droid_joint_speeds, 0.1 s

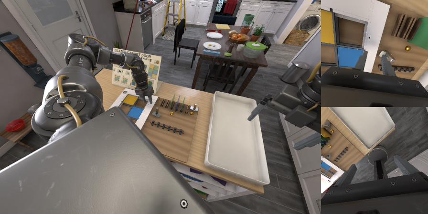R joints 144 -4 -133 106 -31 41 -159, 457 -24 1304, 0 0 -100, 0 -100 0, 110. L joints 84 74 -114 91 -53 5 -45, 424 548 981, 8 -15 -99, 46 -87 17, 40. Torso joints 921. Base. Head 48 50. Camera 102 58 1613, 43 48 -77, 74 -67 0

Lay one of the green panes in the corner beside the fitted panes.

[-0.03, -0.01, -0.02, -0.01, 0.00, -0.02, -0.01, 0.00, 0.11, -0.62, 0.09, -0.35, -0.32, 0.00, 0.32, 0.75, 0.012, 0.000, 0.000, 0.00, 0.00, 0.00]
